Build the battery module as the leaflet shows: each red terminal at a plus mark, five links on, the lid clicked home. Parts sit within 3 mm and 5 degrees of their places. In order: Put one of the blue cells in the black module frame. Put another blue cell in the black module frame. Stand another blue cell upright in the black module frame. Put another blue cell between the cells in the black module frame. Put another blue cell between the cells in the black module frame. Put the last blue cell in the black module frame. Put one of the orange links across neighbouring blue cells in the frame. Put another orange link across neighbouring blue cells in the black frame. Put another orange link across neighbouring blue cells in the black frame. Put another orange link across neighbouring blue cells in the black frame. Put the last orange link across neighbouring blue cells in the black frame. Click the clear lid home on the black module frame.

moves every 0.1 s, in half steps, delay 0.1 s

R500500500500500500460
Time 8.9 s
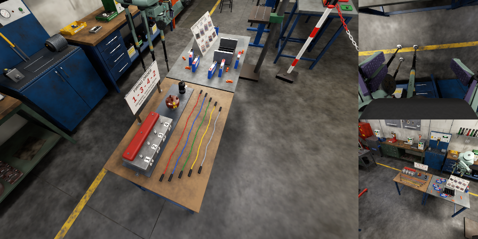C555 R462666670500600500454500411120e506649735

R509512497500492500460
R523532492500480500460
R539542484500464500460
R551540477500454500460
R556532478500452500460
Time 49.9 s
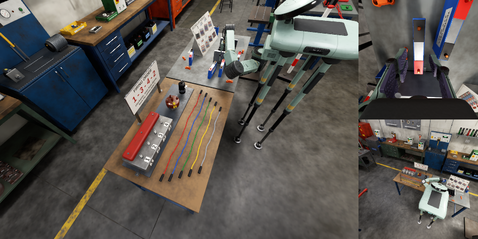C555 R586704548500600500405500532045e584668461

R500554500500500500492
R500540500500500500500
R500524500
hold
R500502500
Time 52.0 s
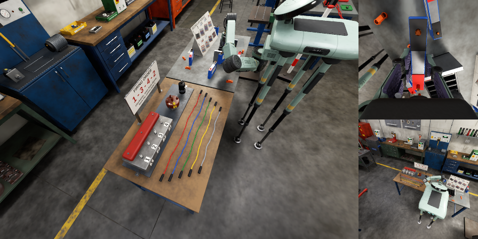C555 R587685554500600500434500575027e579660472

R534456619502582499500e454478644
R538472624503580501500e465486646
R536488619503572501500e477496638
R535500615502566499500e488504632
R530512602502552499500e495510610
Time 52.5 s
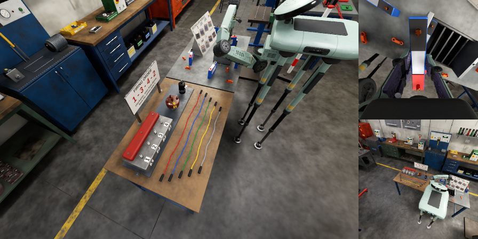C555 R596675585500600500503500600027e568655510

R525520582503538501500e500510583
R516522558503524501500e501512557
R512520538500516500500e500512536
R505512520e499508515
Re499502503
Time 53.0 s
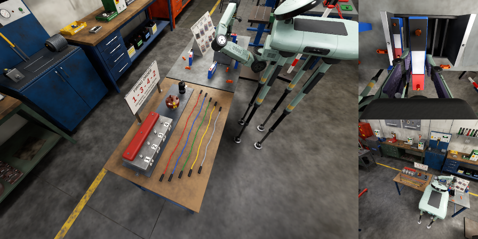C555 R602681605500600500537500593027e567658532

hold
hold
R496518501500500500500
R494542502
R496562501e488522483
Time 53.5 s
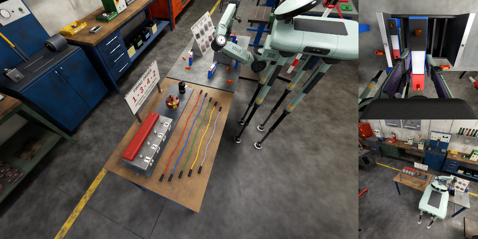C555 R602683606500600500537500593027e566659532

R500570500e492508473
R499568498e494508477
R499560498e491518486
R499552498e489524493
R502544499e490522497
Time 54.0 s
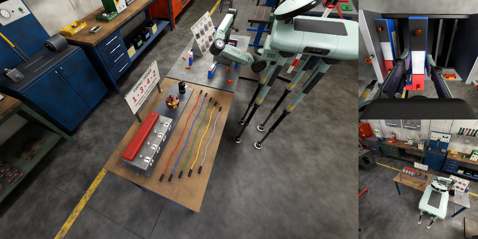C555 R601703606500600500537500593027e564665527

R500538500e492518496
R500534500e494516496
R500526500e495514498
R500518500e497508499
R500506500500502500500e499502498
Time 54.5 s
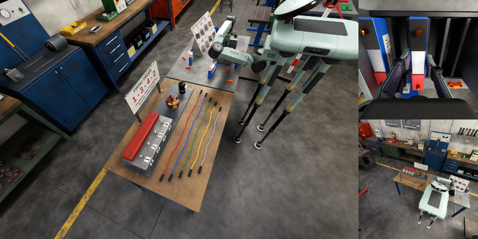C555 R601714606500600500537500593027e562670527

Re499500498
R500496500
hold
R500500500500500500510
R500498500500500500509
